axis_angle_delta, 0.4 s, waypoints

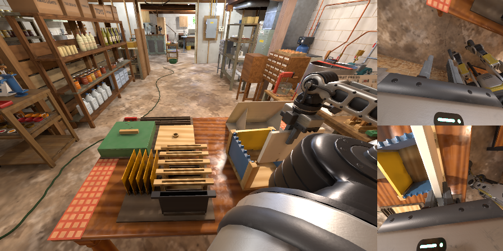R 108 -594 309, 1 0 -100, -78 63 0, 14. L 410 190 329, 0 0 -100, -63 -77 0, 34. Base. Head -46 36. Camera 101 -63 645, 57 -58 -58, -72 -70 0

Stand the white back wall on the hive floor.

right position: 0.2 0.0 -11.8; rotation: -0.51 0.45 -0.73 0.5; gripper: 0.0
left position: 0.0 0.0 0.0
base: 0.0 0.0 0.0
